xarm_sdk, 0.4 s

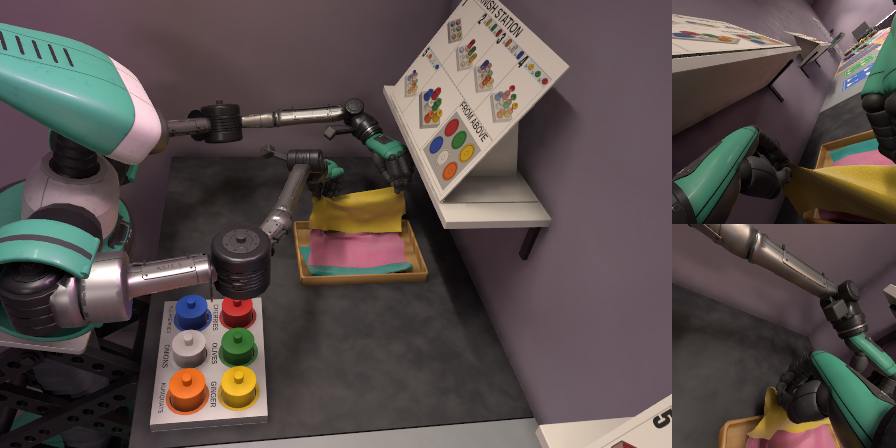R 537 270 884, 7 13 -99, 48 87 14, 0, tips 15 47 121, 20 58 125, 4 59 124, -13 55 122, -28 57 109. L 723 257 918, 31 -45 -84, -45 71 -55, 0, tips 14 -45 122, 21 -56 126, 4 -56 124, -13 -52 121, -27 -54 109. Base. Camera 390 -809 1694, 14 76 -64, 99 -10 10
right.set_servo_cartesian([536.8, 270.3, 884.3, 171.7, -0.2, 151.1])
right.set_gripper_position(0)
right.move_thumb(15.3, 46.6, 120.7)
right.move_index(20.3, 57.7, 124.5)
right.move_middle(3.6, 58.9, 124.1)
right.move_ring(-12.8, 55.3, 121.9)
right.move_little(-28.0, 56.9, 109.3)
left.set_servo_cartesian([723.2, 257.1, 918.5, -146.9, 0.8, -146.9])
left.set_gripper_position(0)
left.move_thumb(14.5, -44.9, 121.8)
left.move_index(20.7, -56.2, 125.6)
left.move_middle(4.2, -55.7, 124.2)
left.move_ring(-12.7, -51.6, 121.5)
left.move_little(-27.2, -53.6, 109.3)
base.move(0.0, 0.0, 0.0)

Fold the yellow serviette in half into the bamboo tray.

right.set_servo_cartesian([536.6, 244.7, 884.7, 171.8, -0.3, 151.1])
right.move_thumb(16.9, 55.6, 116.9)
right.move_index(19.9, 48.1, 121.0)
right.move_middle(3.9, 55.7, 122.7)
right.move_ring(-12.7, 54.8, 121.7)
right.move_little(-28.0, 56.9, 109.4)
left.set_servo_cartesian([723.6, 235.2, 920.0, -147.0, 0.8, -146.9])
left.move_thumb(17.1, -58.7, 115.8)
left.move_index(20.6, -43.5, 120.6)
left.move_middle(4.7, -53.1, 122.3)
left.move_ring(-12.7, -52.2, 121.5)
left.move_little(-27.1, -53.6, 109.3)
base.move(0.2, 0.0, 0.0)
